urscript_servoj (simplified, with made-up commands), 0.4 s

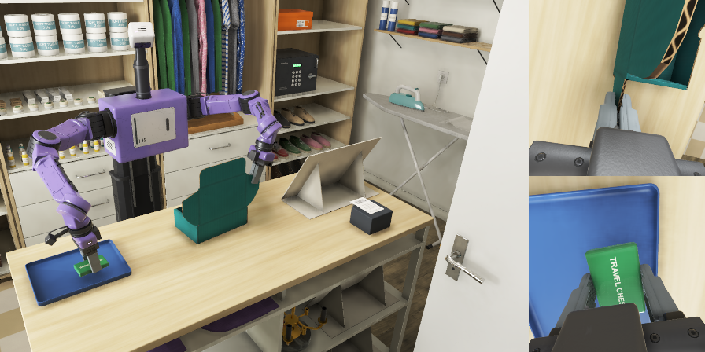R joints 104 55 56 60 -38 -89 -66, 582 -467 57, 0 12 -99, 100 1 0, 57. L joints 106 30 74 63 -28 -98 -28, 622 150 186, -3 -30 -95, -100 -2 4, 7. Torso joints 744. Base. Camera 1767 -795 923, -68 59 -44, 64 77 4
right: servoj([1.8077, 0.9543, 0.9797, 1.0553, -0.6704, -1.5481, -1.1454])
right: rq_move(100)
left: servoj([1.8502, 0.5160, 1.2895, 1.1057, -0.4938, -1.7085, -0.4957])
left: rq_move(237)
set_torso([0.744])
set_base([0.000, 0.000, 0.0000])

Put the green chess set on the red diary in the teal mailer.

right: servoj([1.8380, 0.9559, 0.9757, 1.0579, -0.6535, -1.5857, -1.1269])
right: rq_move(137)
left: servoj([1.8508, 0.5161, 1.2891, 1.1070, -0.4938, -1.7087, -0.4947])
left: rq_move(242)
set_base([0.000, 0.000, -0.0002])
